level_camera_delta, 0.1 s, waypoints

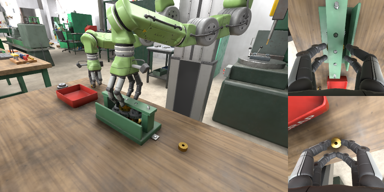R -279 318 801, 0 100 0, -52 0 85, 21, tips 18 -18 147, 18 19 147, -18 6 142, -18 -5 142. L -57 228 451, 0 100 0, -62 0 -79, 49, tips 18 33 146, 18 -32 147, -18 -32 147, -18 32 147. Base. Camera 1176, 1 44 90, 100 -3 0

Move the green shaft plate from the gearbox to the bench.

R500500500500500500485t501520492i498471487m500487493r500513493 L499500500500500500489t500493501i500505500m500505500r500495500 B501500500
